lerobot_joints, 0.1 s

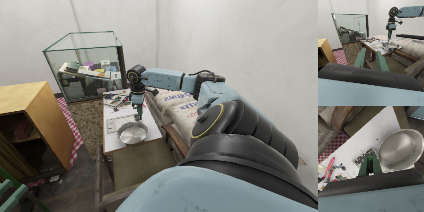R joints 31 75 -30 88 -103 91 162, 393 -546 804, 1 0 -100, -39 92 0, 12. L joints 16 2 -21 98 -99 55 104, 458 -69 873, 27 -96 0, -93 -26 -26, 30. Torso joints 186. Camera 59 -79 1236, 36 -74 -57, -90 -44 0
{"right_j1.pos": 31.0, "right_j2.pos": 74.9, "right_j3.pos": -30.3, "right_j4.pos": 87.8, "right_j5.pos": -102.8, "right_j6.pos": 90.5, "right_j7.pos": 162.4, "right_grip.pos": 11, "left_j1.pos": 16.5, "left_j2.pos": 1.6, "left_j3.pos": -20.7, "left_j4.pos": 98.4, "left_j5.pos": -99.3, "left_j6.pos": 55.5, "left_j7.pos": 103.7, "left_grip.pos": 28, "t1.pos": 186.2}

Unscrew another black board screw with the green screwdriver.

{"right_j1.pos": 31.2, "right_j2.pos": 74.9, "right_j3.pos": -30.9, "right_j4.pos": 87.6, "right_j5.pos": -102.7, "right_j6.pos": 90.2, "right_j7.pos": 152.5, "right_grip.pos": 0, "left_j1.pos": 16.5, "left_j2.pos": 1.6, "left_j3.pos": -20.8, "left_j4.pos": 98.3, "left_j5.pos": -99.3, "left_j6.pos": 55.5, "left_j7.pos": 103.7, "left_grip.pos": 28, "t1.pos": 186.1}
